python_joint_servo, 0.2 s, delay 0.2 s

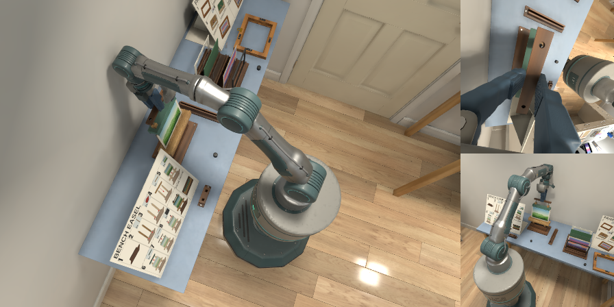R joints 29 41 59 -2 98 -97, 549 -296 310, -29 12 -95, -88 36 32, 22. Torso joints 130. Base. Camera 427 320 1525, -10 -33 -94, -99 5 9
arm.servo_j([0.504, 0.714, 1.037, -0.037, 1.708, -1.685])
arm.gripper.move(0.022)
torso.move(0.130)
base.move(0.000, 0.000, 0.000)

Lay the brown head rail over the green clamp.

arm.servo_j([0.505, 0.710, 1.072, -0.037, 1.675, -1.685])
arm.gripper.move(0.013)
